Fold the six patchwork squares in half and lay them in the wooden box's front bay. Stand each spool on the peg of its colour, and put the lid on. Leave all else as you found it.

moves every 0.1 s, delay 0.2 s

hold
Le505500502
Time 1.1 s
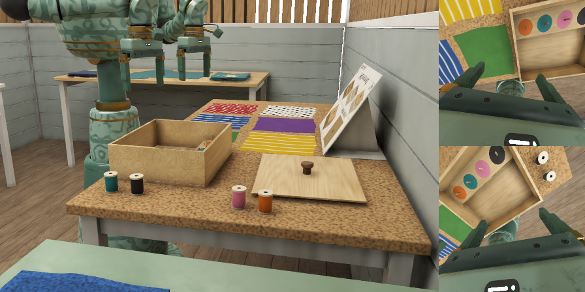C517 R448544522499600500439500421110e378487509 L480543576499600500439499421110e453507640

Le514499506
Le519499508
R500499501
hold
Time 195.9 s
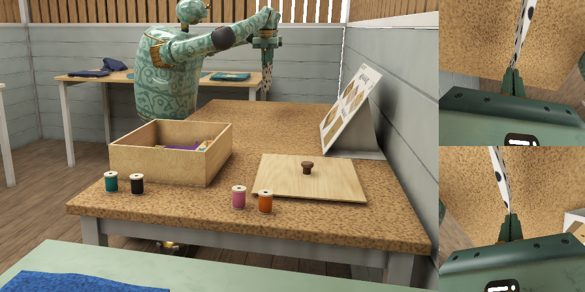C517 R552547709500600499597500474002e505513660 L563547752501600500403501525002e548513820

R472494507 L472494507
R475494507 L474495506
R479495506e495496495 L478496505
R484497504 L485497503
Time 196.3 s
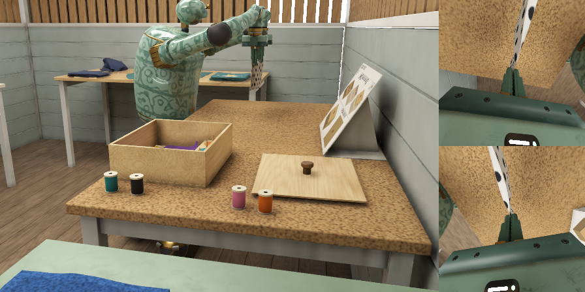C517 R541545712500600499597500474002e501509656 L552545755501600500403501525002e547510825

R490498503 L490497502
R495499502
hold
R499500500
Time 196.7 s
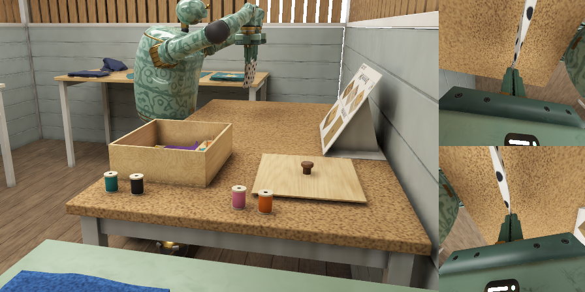C517 R534543714500600499597500474002e499507655 L545543756500600500403500525002e546507827

hold
hold
hold
hold
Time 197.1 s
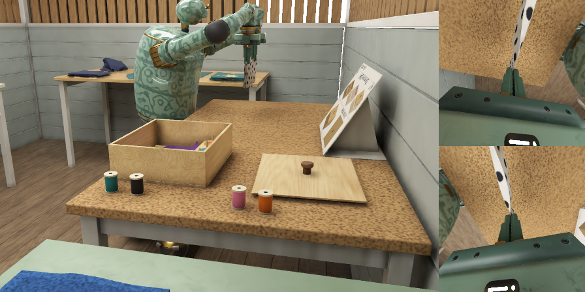C517 R534543714499600499597500474002e499507655 L545543757500600500403500525002e546507827

hold
hold
hold
hold
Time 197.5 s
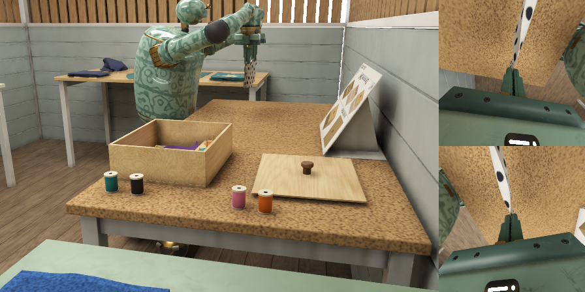C517 R534543714499600499597500474002e499507654 L545543757500600500403500525002e546507827

hold
B500499500
B499496500
B498492500
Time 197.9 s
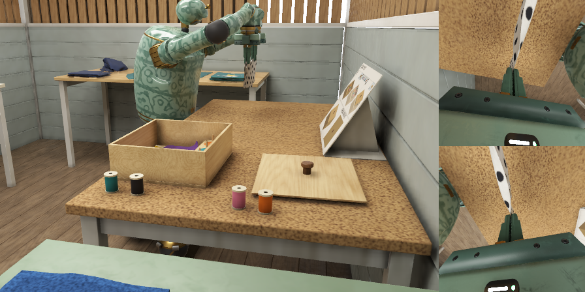C517 R534543714499600499597500474002e499507654 L545543757500600500403500525002e546507827

B498487500
B497483500
B496479501
B496475501
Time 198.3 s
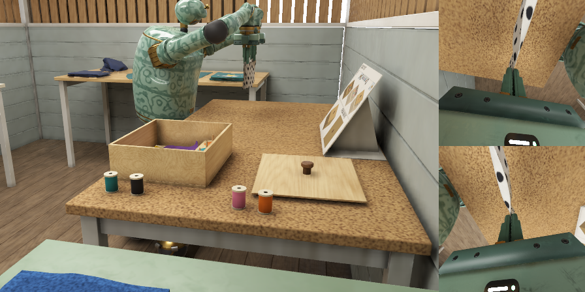C517 R532543711499600499597500474002e498507652 L543543754500600500403500525002e544507824

L498499500 B495471501
B494467500
B493462500
B493459501
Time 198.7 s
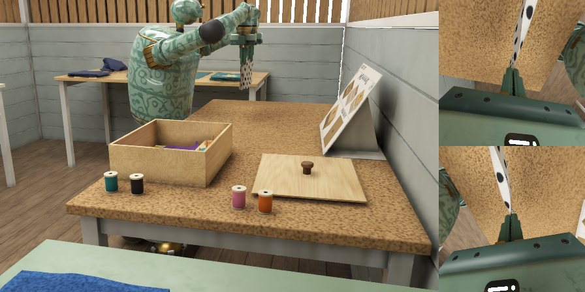C517 R528543702499600499597500475002e493507643 L539543745500600500403500525002e540507815

B493456501
B492453501
B491450501
B490447501
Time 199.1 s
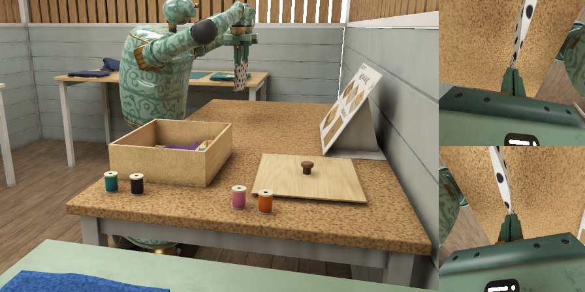C517 R521543687499600499597500475002e486507627 L531543730500600500403500525002e532507800

B490444501
B490441501
B490440501
B489438501
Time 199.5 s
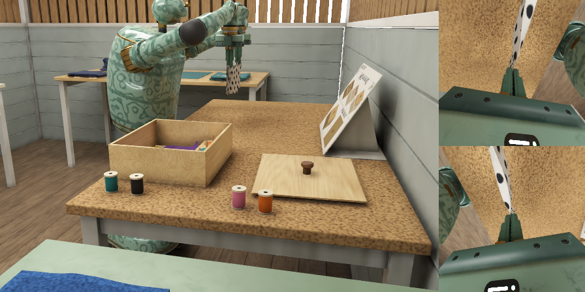C517 R511543668499600499597500475002e477507608 L522543710500600500403500524002e522507780

B489437501
B489435501
B488434501
B488433501
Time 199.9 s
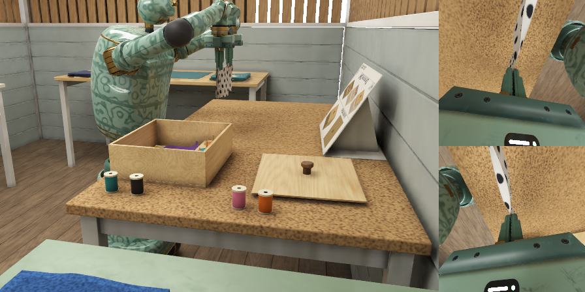C517 R500543645499600499597500475002e466507585 L511543687500600500403500524002e511507757

B488433501
B488433501
B488433501
B489434501
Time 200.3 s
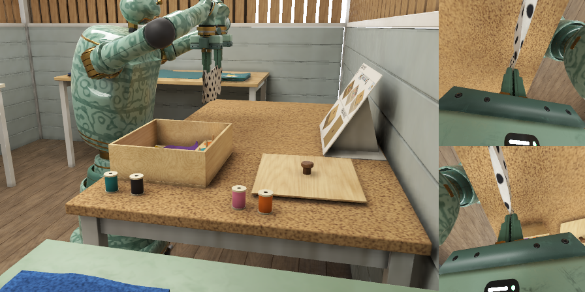C517 R488543619499600499597500476002e454507559 L498543662500600500403500524002e499507732

B489435501
B489435501
B489436502
B489439501
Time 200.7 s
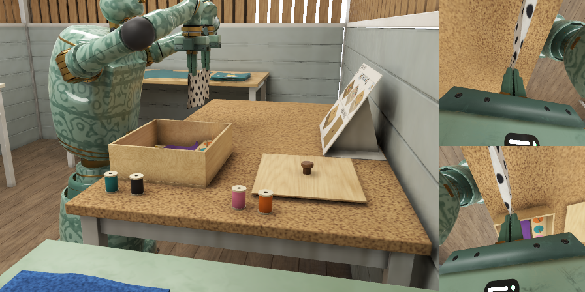C517 R476543594499600499597500476002e443507534 L487543637500600500403500523002e487507707

B489440501
B490442501
B491445501
B491447501
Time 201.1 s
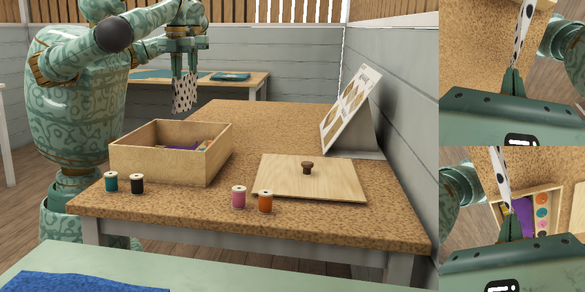C517 R465543571499600499597500476002e432507511 L475543614500600500403500523002e475507684

B491450501
B491453501
B492456501
B493460501
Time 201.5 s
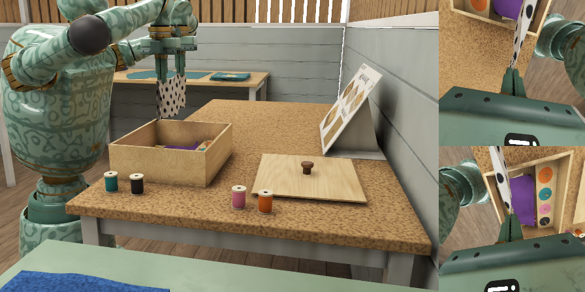C517 R456543551499600499597500477002e423507490 L466543593500600500403500523002e466507664

B494464500
B494468500
B495471500
B496475501
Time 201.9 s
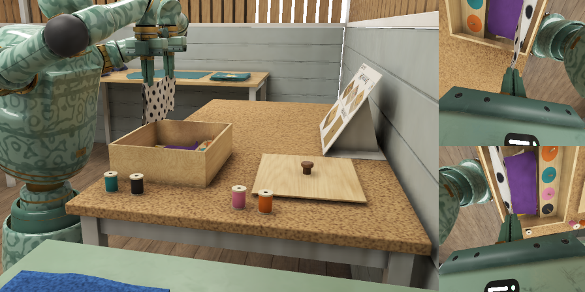C517 R449543535499600499597500477002e416507475 L459543578500600500403500523002e458507648

B497479501
B497483500
B497488500
B498492500
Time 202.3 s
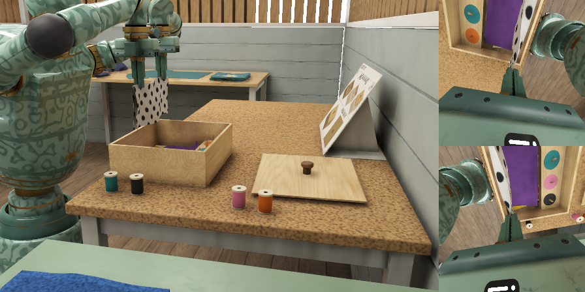C517 R444543525499600499597500477002e411507465 L454543568500600500403500522002e454507639

hold
hold
hold
hold
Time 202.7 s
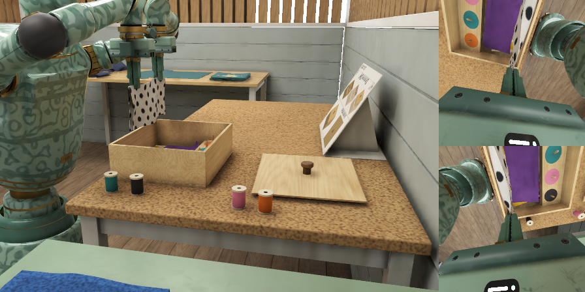C517 R443543522500600499597500477002e410507462 L453543565500600500403500522002e452507635

hold
hold
hold
hold
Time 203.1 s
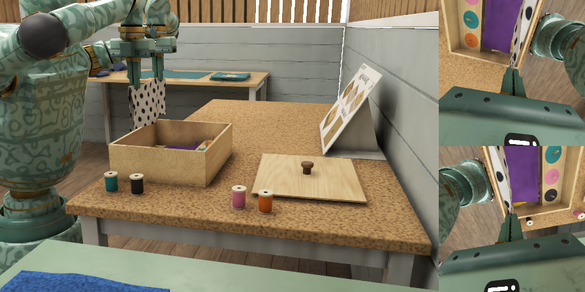C517 R443543522499600499597500477002e410507462 L453543565500600500403500522002e452507635

hold
R498503499 L498503499
R496507498 L497507498500501500500
R493513496500501500500 L495513496
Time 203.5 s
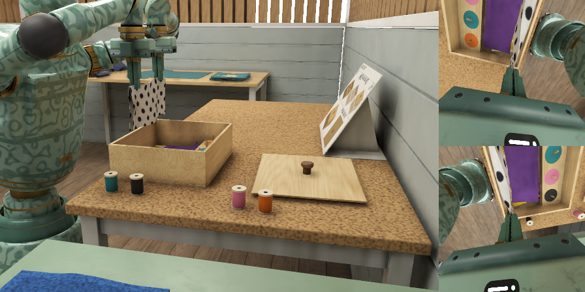C517 R443543522499600499597500477002e410507462 L453543565500600500403500522002e452507635

R492517494 L494517494500501500500
R491520494501501500500 L493519494500502500500
R492520495501501499500 L493520496
R492520498 L494521498
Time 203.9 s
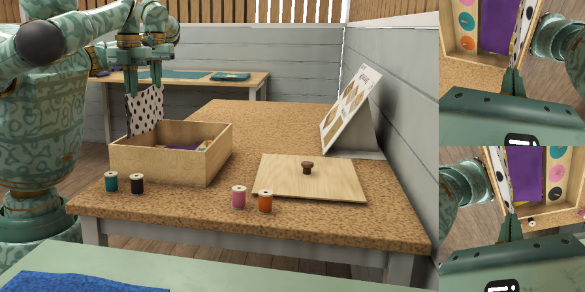C517 R440550520500600499597500476002e409511459 L451549563500600500403500524002e453510634

R493520500 L494521500
R494518501 L495519501
R496516500 L496515501
R497511500 L497511500
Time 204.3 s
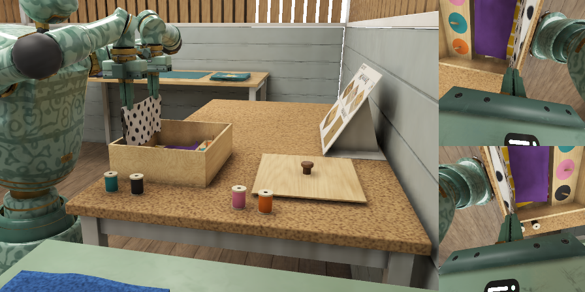C517 R437558519500600500597500475002e408517455 L448558562500600500403500525002e455516633

R498507501 L497508500
R498503501
hold
hold
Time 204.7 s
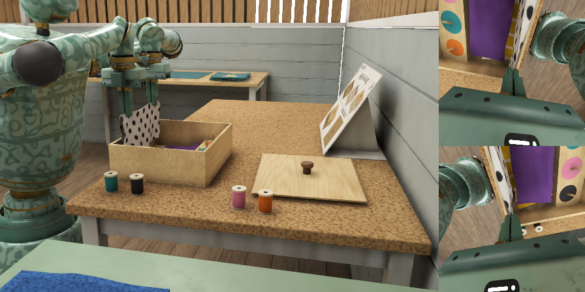C517 R436563520500600500597500475002e408520455 L447563562500600500403500525002e455519634

hold
hold
hold
hold
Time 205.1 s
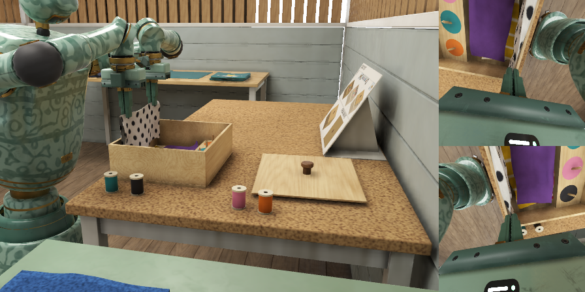C517 R436563520500600500597500475002e409521454 L447563562500600500403500525002e455520634

hold
R501502499 L501502500
R504504499e502507501 L504504499
R507507498e503510502 L507507498
R509509498500500500500e502511500 L508509498
R509511497e502512500 L509510498e502515499
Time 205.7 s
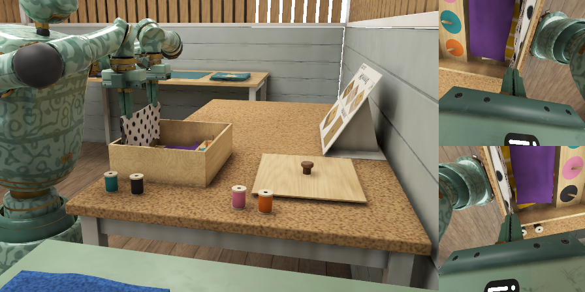C517 R437564519500600500597500475002e409522454 L448564562500600500403500525002e456520634

R509510497 L510510498499500499500e502515498
R509510498 L510511498
R510510498 L510510498
R510510497 L510509498
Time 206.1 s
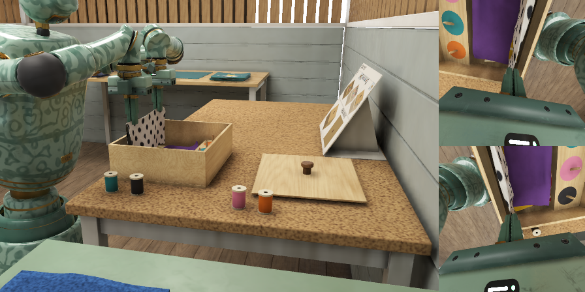C517 R441568518500600500597500475002e410527455 L452568561500600500403500525002e456526633

R510510497 L510510497
R511510498 L510510497
R511510498 L511510498
R510509498 L511509498
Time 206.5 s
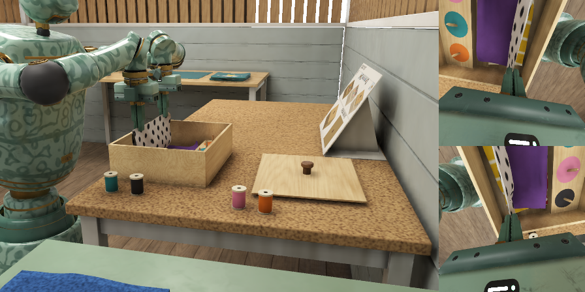C517 R445572517500600500597500475002e410531455 L456572560500600500403500525002e457530632

R510509497 L510509497
R510509497 L510509497
R510510498 L510510498
R510510498 L510510498
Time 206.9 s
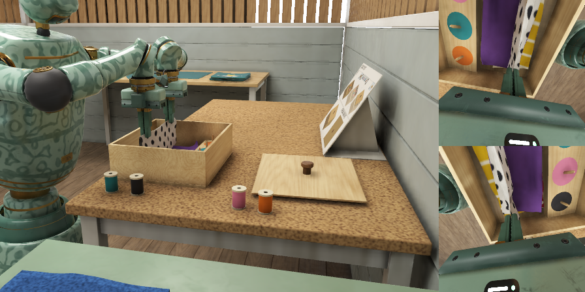C517 R450577516500600500597500475002e411534456 L461577559500600500403500525002e457533631

R510510498 L510510498
R510509497 L510510498
R510510498 L510510498
R510510498 L510510497
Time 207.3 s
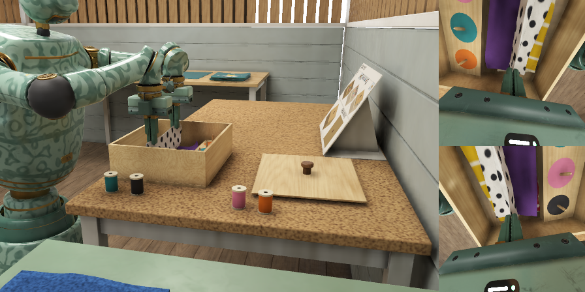C517 R454581515500600500597500475002e412538458 L466581558500600499403500525002e457537629

R510510497 L510510497
R510510497 L510509497
R509510498 L510510498
R509510498 L509511498
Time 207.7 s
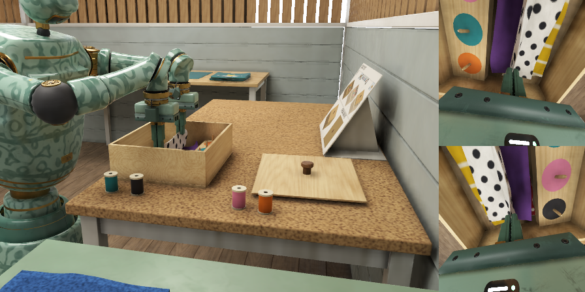C517 R459586513500600500597500475002e413542459 L470585556500600500403500525002e457541628

R509511498e501512506 L509511498
R508509498e501511505 L508509498e499511495
R506508498 L506507499
R504506499 L504506500
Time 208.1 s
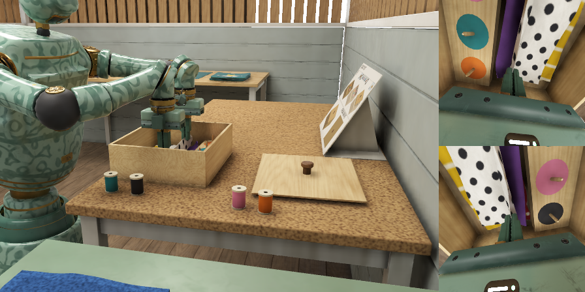C517 R463590512500600500597500475002e413546461 L474590555500600499403500525002e457544626

R503503500 L503503499
R501501500
L500500500
hold
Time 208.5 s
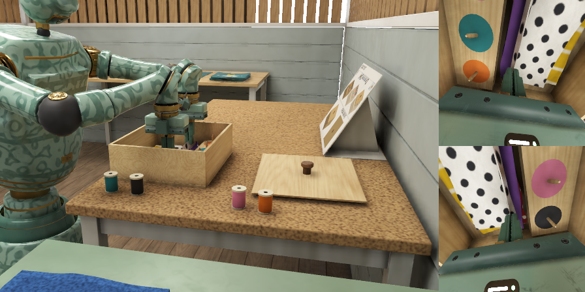C517 R465593512500600500597500475002e414548462 L476593555500600499403500525002e456547625

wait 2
R502499500 L501500500501500500500
R504498500 L503499500
R504498500 L504498499
R504498499500500500510 L504498499500500500510
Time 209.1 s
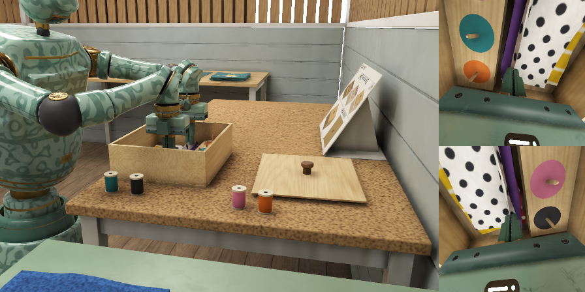C517 R466593512500600500597500475002e414548463 L477593555500600500403500525002e456547624

R503498499500500500508 L502498499500500500508
R502498500500500500507 L501498500500500500507
R500498500 L501498500
R500497500 L501497500
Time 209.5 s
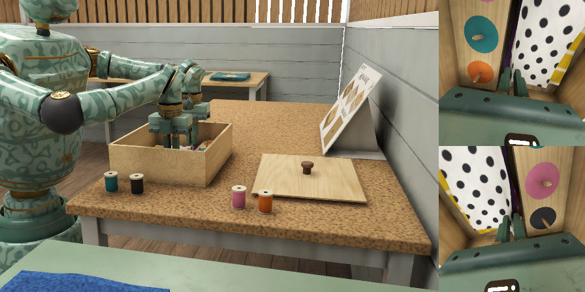C517 R468593511500600500597500475012e415548464 L478593554500600500403500525010e456547623

R501496500 L501496500
R502495500500500500504 L501495500500500500504
R502493500 L502493499
R502491499500500500504 L503491499500500500504
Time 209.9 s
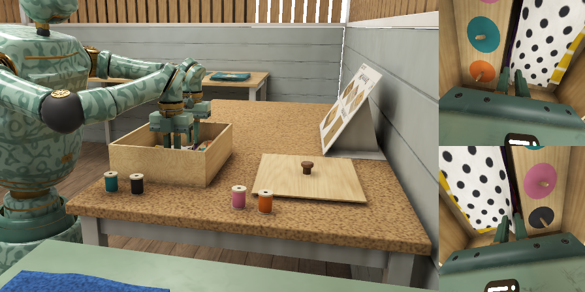C517 R468591511500600500597500475018e415547464 L479591554500600500403500525018e457546623

R502489499 L502490500
R501488500500500500506 L501488500500500500506
R500485500 L500484500
R500481500500500500510 L499481500500500500510
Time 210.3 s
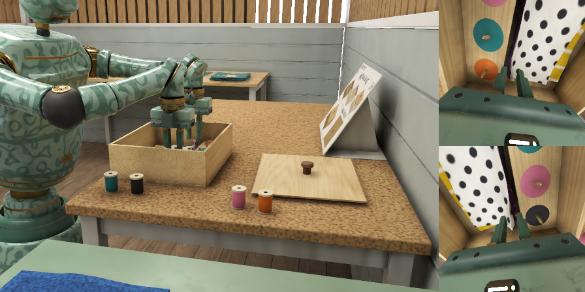C517 R469588511500600500597501475028e416545464 L480588554500600500403500525028e457544622

R499476500 L499476500
R499472500500500500508 L499472500500500500508
R499470500 L499470500
R499472500 L499472500
